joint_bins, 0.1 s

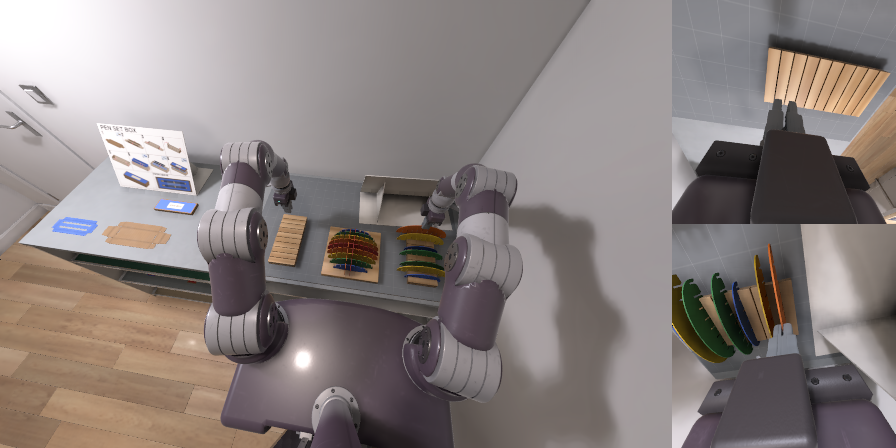R joints 10 60 11 71 0 38 -100, 549 -277 113, 0 -1 -100, 100 0 0, 1. L joints 11 49 24 68 -1 39 -101, 536 285 136, 0 1 -100, -100 1 0, 8. Torso joints 890. Base. Camera 15 10 872, 54 8 -84, 15 -99 0

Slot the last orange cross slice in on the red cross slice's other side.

124 117 128 135 128 131 135 0 128 128 128 128 128 128 128 25 128 128 128 128
